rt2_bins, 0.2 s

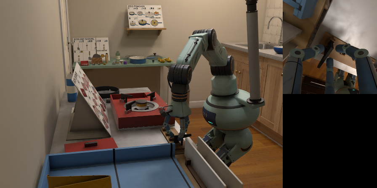R 455 448 54, -1 0 -100, -12 -99 0, 30, tips 0 -23 147, 20 12 146, -20 12 146. Base. Camera 917 1371 535, -30 -91 -29, -95 31 0

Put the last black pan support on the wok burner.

0 128 128 123 128 128 128 201 128 128 128 128 128 128 128 128 128 128 128 128
